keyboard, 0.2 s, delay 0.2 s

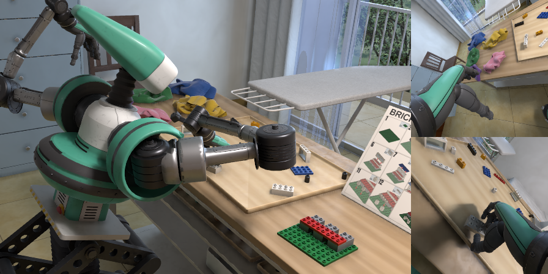R 56 700 1420, 0 100 1, 65 -1 76, 26, tips 16 18 107, 16 75 107, 7 43 74, -10 41 66, -21 40 60. L -392 430 1659, -2 100 -1, -52 -2 -85, 96, tips 15 12 123, 21 -106 124, 4 -106 125, -13 -107 122, -28 -104 102. Base. Camera 719, 2 39 92, 100 -5 0

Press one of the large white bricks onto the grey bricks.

-
